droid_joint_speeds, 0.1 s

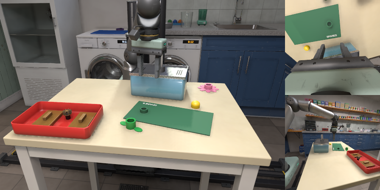R joints -47 23 -42 88 16 75 22, 532 145 126, -1 0 -100, -32 -95 0, 51. Torso joints 320. Camera 1230 224 360, -90 -13 -41, -14 99 -1

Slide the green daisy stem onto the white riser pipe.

[0.51, 0.58, 0.10, -0.69, 0.31, 0.21, 0.00, 0.53, 0.000]
